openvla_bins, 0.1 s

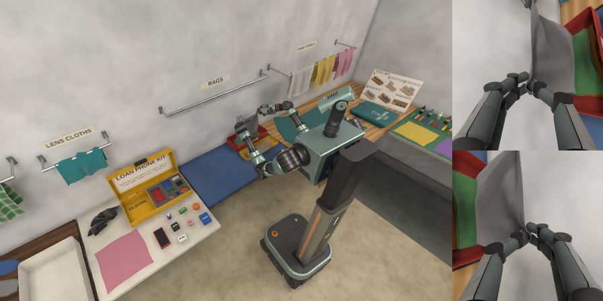R 261 -311 1819, -80 7 60, -31 -90 -31, 0, tips 0 -5 147, 12 6 147, -12 6 148. L 109 -226 1734, 5 -34 94, 31 90 30, 0, tips 0 7 147, 12 -6 148, -12 -3 148. Base. Camera 2072, -3 -73 -69

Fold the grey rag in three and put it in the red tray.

130 133 129 125 129 127 0 128 128 128 128 128 128 128 128 128 130 133 130 126 129 127 1 128 128 128 128 128 128 128 128 128 128 128 128
